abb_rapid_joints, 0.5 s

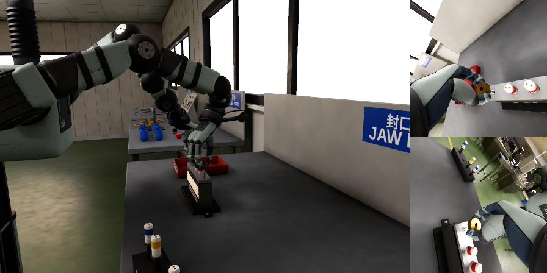R joints 115 -17 0 55 -53 -96 -147, 493 -84 1002, 0 1 -100, -82 -57 -1, 22, tips 13 21 104, 20 55 106, 5 57 105, -8 36 47. L joints 130 -4 48 106 67 -2 44, 497 83 1000, 0 2 -100, -83 -56 -1, 22, tips 13 -20 104, 19 -55 105, 5 -55 105, -8 -36 47. Torso joints 771. Base. Camera 320 -897 1231, 21 96 -18, 97 -22 -3
T_ROB_R: MoveAbsJ [115.4,-17.3,-0.5,54.9,-53.1,-96.2,-147.3], vmax, fine, tool0;
T_ROB_R: g_MoveTo 21.8;
T_ROB_R: Set_thumb [12.8,21.5,104.2];
T_ROB_R: Set_index [20.4,55.2,105.5];
T_ROB_R: Set_middle [5.1,56.6,105.0];
T_ROB_R: Set_ring [-8.2,35.6,47.0];
T_ROB_L: MoveAbsJ [129.8,-3.6,48.0,106.4,67.0,-2.1,44.0], vmax, fine, tool0;
T_ROB_L: g_MoveTo 22.4;
T_ROB_L: Set_thumb [12.6,-20.2,104.4];
T_ROB_L: Set_index [19.5,-55.0,105.4];
T_ROB_L: Set_middle [5.4,-55.4,105.4];
T_ROB_L: Set_ring [-8.2,-35.6,47.3];
Set_torso [770.5];
Set_base [0.0,0.0,0.0];

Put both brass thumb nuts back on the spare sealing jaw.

T_ROB_R: MoveAbsJ [113.2,-17.4,-0.8,52.8,-52.6,-95.8,-147.8], vmax, fine, tool0;
T_ROB_R: g_MoveTo 7.1;
T_ROB_R: Set_thumb [13.7,33.5,100.9];
T_ROB_R: Set_index [19.0,48.1,103.7];
T_ROB_R: Set_middle [4.8,51.4,103.1];
T_ROB_R: Set_ring [-8.2,35.6,46.9];
T_ROB_L: MoveAbsJ [127.7,-4.3,47.0,105.8,66.3,-1.0,44.5], vmax, fine, tool0;
T_ROB_L: g_MoveTo 7.6;
T_ROB_L: Set_thumb [13.0,-31.0,102.1];
T_ROB_L: Set_index [18.9,-50.3,104.1];
T_ROB_L: Set_middle [5.1,-50.0,103.2];
T_ROB_L: Set_ring [-8.2,-35.2,47.3];
Set_base [0.0,-0.1,0.0];
